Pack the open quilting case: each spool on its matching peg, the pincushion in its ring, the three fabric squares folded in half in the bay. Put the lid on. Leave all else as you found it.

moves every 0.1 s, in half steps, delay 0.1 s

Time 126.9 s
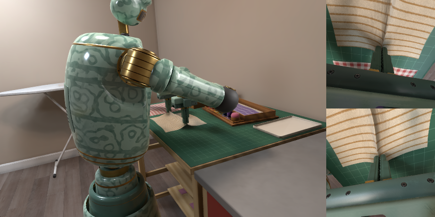C516 R521584504500600500595500531002e551544441 L503584556501600500405501470002e449543604

R500446500500498500500e516456513 L500446500
R504438501e516450513 L502440501499498502500
R507434503e517442511 L507434503
R513432505501500498500e513436510 L516432504501500498500
R521432506500500496500e512438507 L521432506501500496500
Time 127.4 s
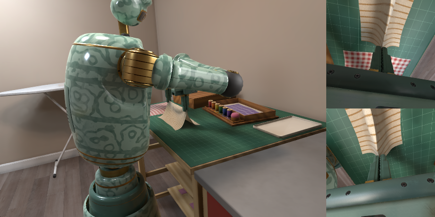C516 R522568505500600501595500532002e556530443 L504568557501600500405501468002e455532607

R531432510500500494500e510440506 L529434509502500494500
R536436512503500493500e507446503 L536436512502500494500
R542440512503500493500e507450498 L542440512503500493500
R549444513503500493500e505456498 L547444512501500492500e527458498
R555452513504500491500e503468497 L557454514502500490500e530468495
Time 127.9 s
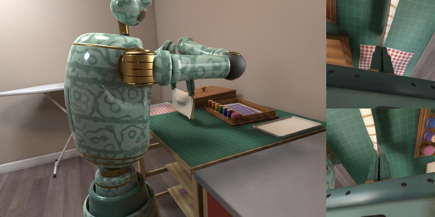C516 R532552508506600502595494532002e558516444 L514552559506600502405506469002e463521607

R561462513502502488500e502478494 L566462513504500489500e536476490
R567476511502502488500 L571478511504502489500e537488489
R569486510502502488500 L574488509504502489500
R572494509504502489500 L575494510502502488500
R572498507504504489500 L577498511502504488500
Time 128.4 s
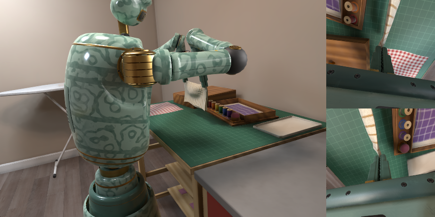C516 R550546511515599505594484530002e558514442 L533546563515599505406516470002e473518604

R572498507502504488500e501504492 L576500508503504486500
R570498508502502488500e501504496 L574500508505502487500
R568496507504502489500e500514500 L574498509504502489500
R570500508504502489500 L575500510502502488500
R572498509502502488500 L576498508503502486500
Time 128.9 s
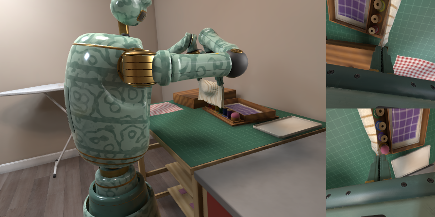C516 R569546513524597507593475527002e558517441 L553545565524597506407525473002e484524597

R570498508502502488500 L576500508503502486500e541532460
R570496508504504489500 L575498510505504487500e543530457
R570498508504504489500 L574500509504504489500e541526456
R570498508502502488500 L576500508505502487500
R570498508503502486500 L576500508503502486500
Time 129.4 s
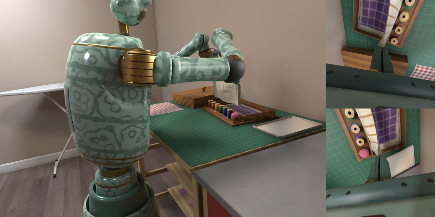C516 R588546515533594508591466524002e557521445 L573545568533594508409534476002e495529586

R569498510503502486500 L575500510503502486500
R567500509505502487500 L574502509505502487500
R564506512504502489500e489510522 L571508511505502487500e530506456
R563512509504502489500e489510522 L565514510502502488500
R553520512502500490500 L556522511502500488500
